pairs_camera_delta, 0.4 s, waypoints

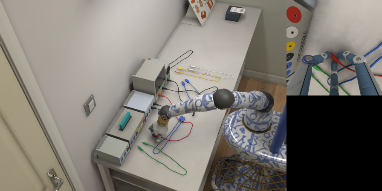R 78 236 1802, -18 59 79, 86 48 -17, 21, tips 0 -19 147, 16 9 146, -16 9 146. Base. Camera 2287, -8 -70 -71

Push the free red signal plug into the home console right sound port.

position x=-3 y=+1 z=+4 rotation rx=+2.7 ry=-3.4 rz=+3.1 grip=-8 thumb thumb_x=+0 thumb_y=+1 thumb_z=+0 index index_x=-6 index_y=-3 index_z=+0 middle middle_x=+6 middle_y=-3 middle_z=+0 | base forward=+0 left=+0 turn_left=+0.0
